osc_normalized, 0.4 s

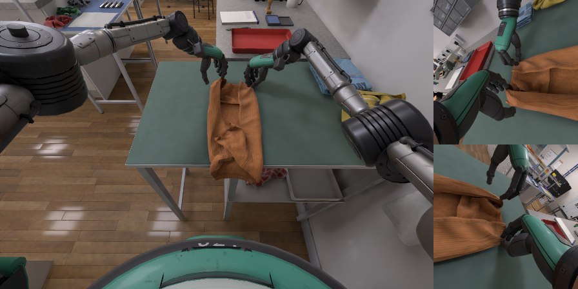R 675 -140 918, 5 7 -100, 59 80 9, 0, tips 16 44 122, 21 58 125, 5 60 124, -12 54 122, -28 56 109. L 666 8 956, 3 -6 -100, -53 85 -6, 49, tips 15 -15 125, 21 -79 125, 4 -79 125, -12 -79 121, -28 -81 110. Base. Head 0 52. Camera 103 0 1348, 56 0 -83, 0 -100 0

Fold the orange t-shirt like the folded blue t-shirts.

[0.000, 0.000, 0.000, 0.000, 0.000, 0.000, 1.00, 0.000, 0.000, 0.000, 0.000, 0.000, 0.000, 0.000, 0.000, 0.000, 0.000, 0.000, 0.000, 0.000, 0.000, 0.000, -0.016, 0.016, -0.110, -0.014, -0.014, -0.066, -0.16, 0.000, 0.009, 0.000, 0.000, -0.009, 0.000, 0.000, -0.009, 0.000, 0.000, -0.012, 0.000, 0.000, -0.012, 0.000, 0.000, 0.000, 0.000, 0.000, 0.000]
